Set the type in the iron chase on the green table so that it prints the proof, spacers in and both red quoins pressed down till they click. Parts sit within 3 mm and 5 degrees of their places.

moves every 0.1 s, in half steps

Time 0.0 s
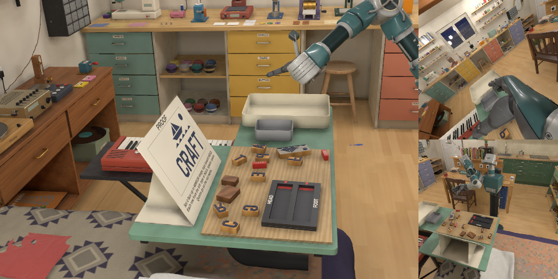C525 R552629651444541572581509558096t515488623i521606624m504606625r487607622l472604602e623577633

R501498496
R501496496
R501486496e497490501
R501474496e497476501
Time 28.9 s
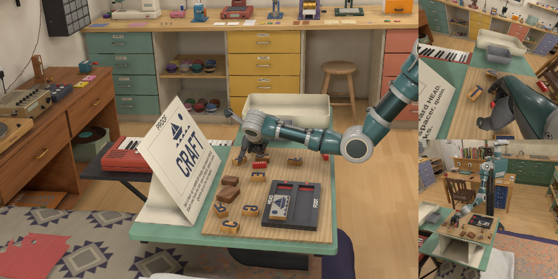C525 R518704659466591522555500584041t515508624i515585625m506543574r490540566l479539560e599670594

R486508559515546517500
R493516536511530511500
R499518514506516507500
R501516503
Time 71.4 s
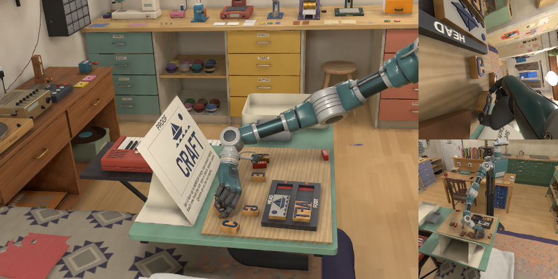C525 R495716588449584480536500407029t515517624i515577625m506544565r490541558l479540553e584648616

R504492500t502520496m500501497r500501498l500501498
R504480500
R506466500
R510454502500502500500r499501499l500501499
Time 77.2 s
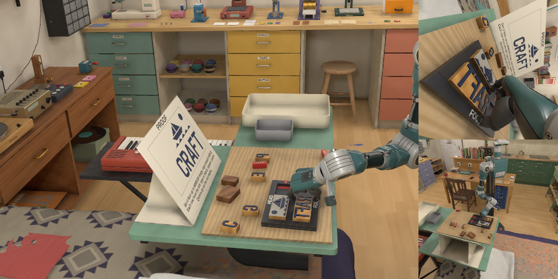C525 R559712591514584553403500526035t515513624i515580625m506545563r490542556l478542550e645684604

Ri501504500
hold
hold
Ri500502500
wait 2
R500490500t500499500i500502500m500500501r500500501l500500501
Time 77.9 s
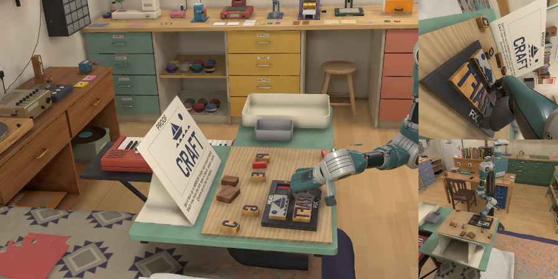C525 R559712591514584553403500526038t515511624i515583625m506545563r490542556l478542551e645684604

R500478500t500497500i500504500m500499505r500500503l500498503
R495466496t500498500i500502500m500498507r500499503l501497504
R485460490497500501500m500499507r500499506l501499503
R457466479497502501500i500499500m500500506r500499505l501500502
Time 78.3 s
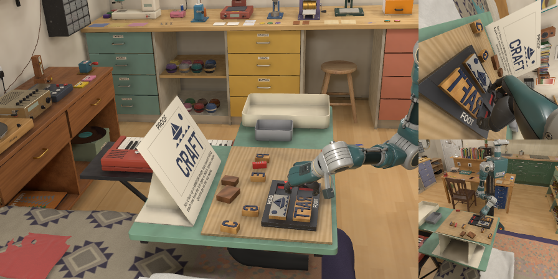C525 R557705590514584552404500526041t515509624i515586625m506543571r490541561l478540555e642684603

R429478466496506500500r500500504l500500502
R408490456495506502500r500500502
R397496449492506503500m500500501r500500502l500500502e406482444
R396498449492508503500r500500502e404474443
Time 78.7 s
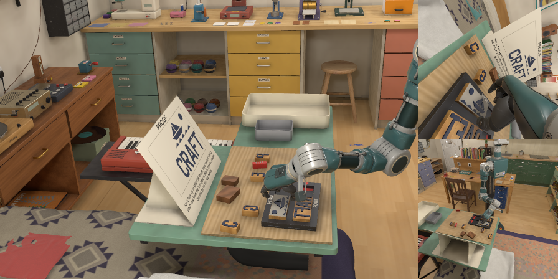C525 R536704581516587547405500531041t515508624i515585625m506543574r490540565l478540557e625682592

R395496450492508503500l501500502
R396498449494508504500
R397498449494506504500e406448450
R401496451494506504500l500500501e406438461
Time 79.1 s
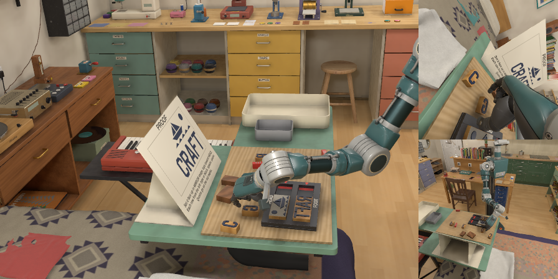C525 R514704571518589543407501537041t515508624i515585625m506543574r490540566l479540558e605673580

R407498457492506505500
R428506465494506504500
R454514474497504503500
R480518486
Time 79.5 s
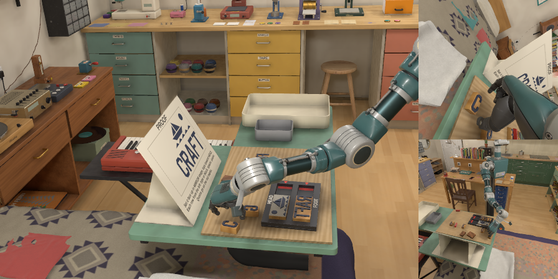C525 R499706565518590539409501541041t515508624i515585625m506543574r490540566l478539559e591661571

R497518497
R504512501
hold
hold
